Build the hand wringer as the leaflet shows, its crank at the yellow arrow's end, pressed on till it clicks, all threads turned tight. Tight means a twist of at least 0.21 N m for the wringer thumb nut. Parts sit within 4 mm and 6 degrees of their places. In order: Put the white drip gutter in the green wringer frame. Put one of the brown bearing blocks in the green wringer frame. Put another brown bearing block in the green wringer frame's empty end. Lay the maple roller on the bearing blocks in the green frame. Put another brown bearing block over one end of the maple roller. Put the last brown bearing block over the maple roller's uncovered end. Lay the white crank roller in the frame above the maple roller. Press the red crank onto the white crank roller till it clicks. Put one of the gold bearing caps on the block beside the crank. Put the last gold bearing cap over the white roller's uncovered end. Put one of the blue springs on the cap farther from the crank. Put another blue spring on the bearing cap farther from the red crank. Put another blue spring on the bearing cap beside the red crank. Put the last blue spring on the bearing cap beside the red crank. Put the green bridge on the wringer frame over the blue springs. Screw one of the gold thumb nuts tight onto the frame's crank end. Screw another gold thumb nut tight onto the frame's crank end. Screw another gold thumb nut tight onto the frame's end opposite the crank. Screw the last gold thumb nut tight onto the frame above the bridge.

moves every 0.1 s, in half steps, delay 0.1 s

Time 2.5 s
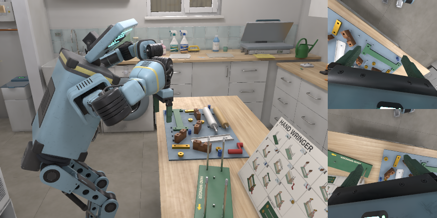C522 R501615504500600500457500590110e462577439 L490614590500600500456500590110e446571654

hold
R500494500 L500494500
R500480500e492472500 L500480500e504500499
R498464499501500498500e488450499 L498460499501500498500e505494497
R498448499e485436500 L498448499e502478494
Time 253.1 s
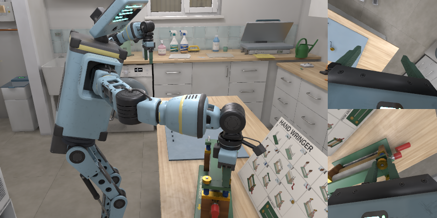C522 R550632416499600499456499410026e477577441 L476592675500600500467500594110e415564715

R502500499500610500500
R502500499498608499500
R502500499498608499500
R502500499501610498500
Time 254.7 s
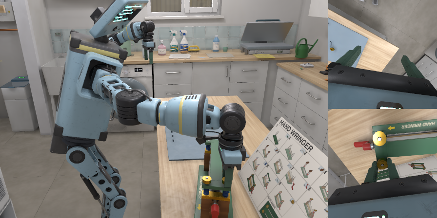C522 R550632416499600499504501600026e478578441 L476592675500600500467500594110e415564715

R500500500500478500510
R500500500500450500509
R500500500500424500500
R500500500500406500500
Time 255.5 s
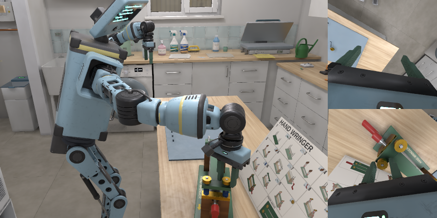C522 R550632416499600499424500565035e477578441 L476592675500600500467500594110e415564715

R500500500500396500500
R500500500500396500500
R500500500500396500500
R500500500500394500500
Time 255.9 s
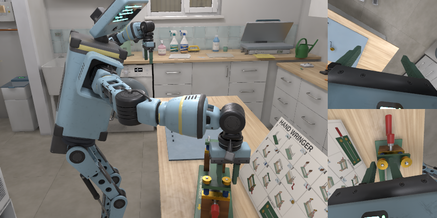C522 R550632416499600500400499492035e477578441 L476592675500600500467500594110e415564715

R500500500498394499500
R500500500498396499500
R500500500500396500500
R500500500500396500500
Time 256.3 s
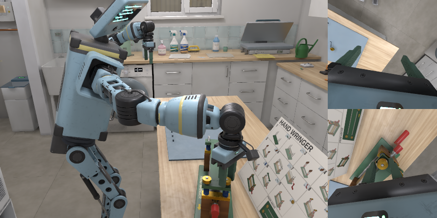C522 R550632416499600499435499424035e477578441 L476592675500600500467500594110e415564715

R500500500500396500500
R501500498500394500500
R500500500500396500500
R500500500500396500500
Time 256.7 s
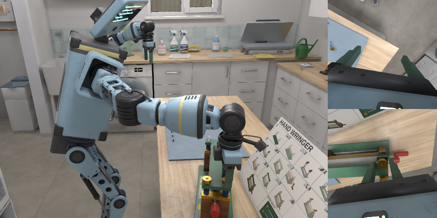C522 R550632416499600500517500402035e478578441 L476592675500600500467500594110e415564715

R500500500500396500500
R500500500500396500500
R500500500498394499500
R500500500498394499500
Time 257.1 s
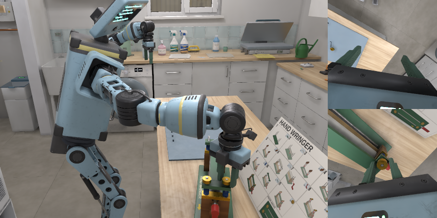C522 R550632416499600500575500434035e478578441 L476592675500600500467500594110e415564715

R500500500500396500500
R500500500499396502500
R502500501499396502500
R502500501500396500500
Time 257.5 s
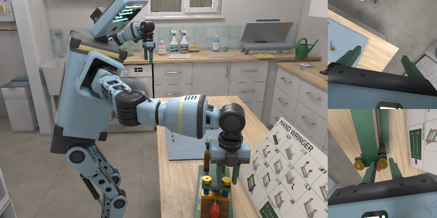C522 R550632416499600499600501507035e477578441 L476592675500600500467500594110e415564715

R500500500500394500500
R498500499500398500500
R498500499500416500500
R500500500500440500483
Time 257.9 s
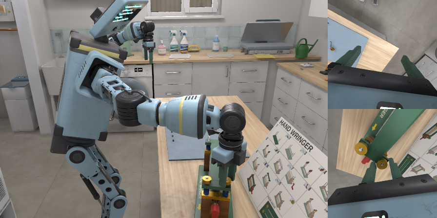C522 R551632416499600499567501574035e478579441 L476592675500600500467500594110e415564715

R500500500500488500500
R500500500500536500500
R500500500500574500500
R500500500500596500500e502496499
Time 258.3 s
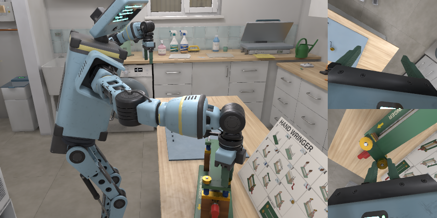C522 R550632416499600499557501582027e477579441 L476592675500600500467500594110e415564715

R500500500500604500500
R500500500500606500500
R500500500500604500500
R502500501500604500500
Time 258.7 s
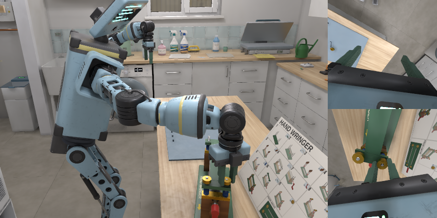C522 R550632416499600499598501522027e478578441 L476592675500600500467500594110e415563715

R502500501500604500500
R502500501501606498500
R502500501501606498500
R502500501501604498500
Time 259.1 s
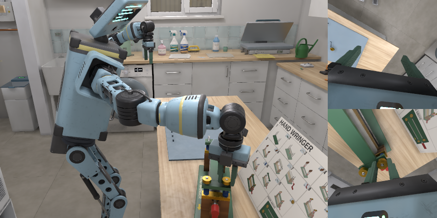C522 R550632416499600499585501447026e478578441 L476592675500600500467500594110e415563715

R502500501501604498500
R502500501500606500500
R502500501500606500500
R502500501500604500500
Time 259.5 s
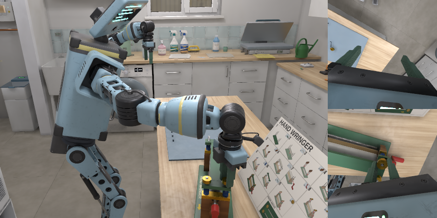C522 R550632416499600499523500403026e478579441 L476592675500600500467500594110e415563715

R500500500500604500490
R500500500501604498500
R500500500500604500500
R502500501500606500500
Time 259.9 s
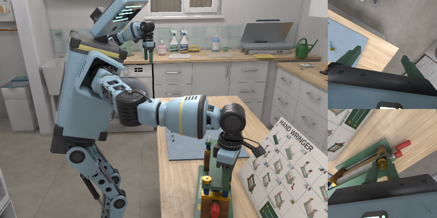C522 R550632416499600500448499414025e478579441 L476592675500600500467500594110e415563715

R502500501500606500500
R500500500500606500500
R500500500500604500500
R500500500500604500500e499494498
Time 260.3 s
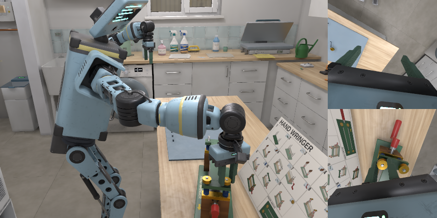C522 R550633416499600499403499476025e478579441 L476592675500600500467500594110e415563715

R502500501500604500500
R502500501500606500500
R502500501500604500500
R502500501500604500500
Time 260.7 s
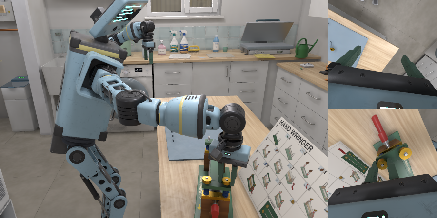C522 R550632416499600499414499551025e478578441 L476592675500600500467500594110e415564715

R502500501500604500500
R502500501500602500500
R502500501500586500500
R502500501500564500500
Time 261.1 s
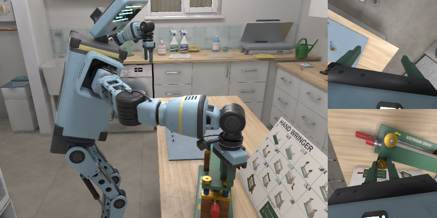C522 R550633416499600499474500597025e478578441 L476592675500600500467500594110e415563715

R502500501500534500500
hold
hold
R502500501500476500510
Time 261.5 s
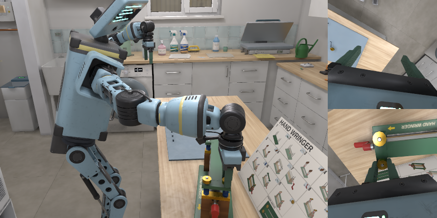C522 R550633416499600499504501600025e478578441 L476592675500600500467500594110e415563715

R502500501500450500500
R502500501500422500500
R500500500500404500500
R498500499500398500500
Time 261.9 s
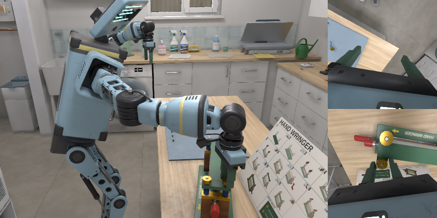C522 R551633416499600499471500596035e478578441 L476592675500600500467500594110e415563715

R498500499500396500500
R501500498500396500500
R500500500500396500500
R500500500500394500500
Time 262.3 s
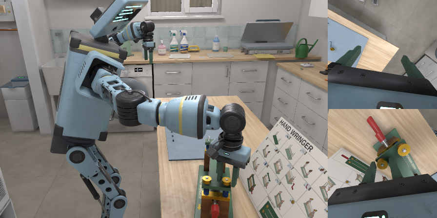C522 R550632416499600500413499549035e478579441 L476592675500600500467500594110e415563715

R500500500498396499500
R500500500498396499500
R500500500500396500500
R500500500500396500500
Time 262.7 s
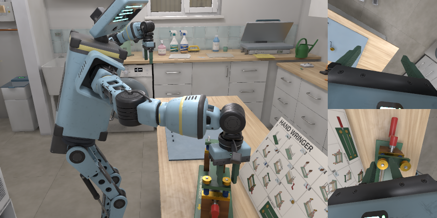C522 R550633416499600499404499473035e477579441 L476592675500600500467500594110e415563715

R500502500500396500500
R500500500500396500500
R500500500500394500500
R500500500500394500500
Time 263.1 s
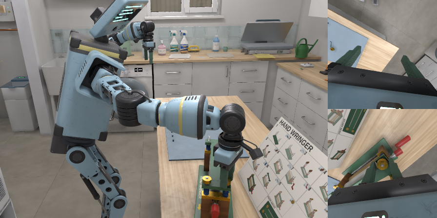C522 R550633416499600499451499413035e478579441 L476592675500600500467500594110e415563715

R500500500500396500500
R500500500500396500500
R500500500500396500500
R500500500500396500500
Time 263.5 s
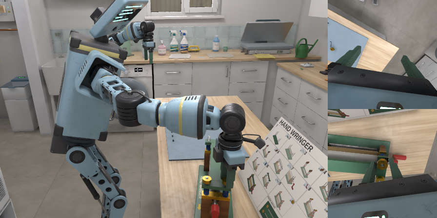C522 R550633416499600500526500404035e478579441 L476592675500600500467500594110e415563715

R500500500500394500500
R500500500500394500500
R500500500500396500500
R500500500498396499500
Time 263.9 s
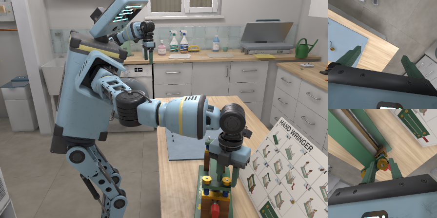C522 R550633416499600500587501450035e478579441 L476592675500600500467500594110e415563715

R500500500498396499500
R500500500500396500500
R500500500500396500500
R500500500500394500500
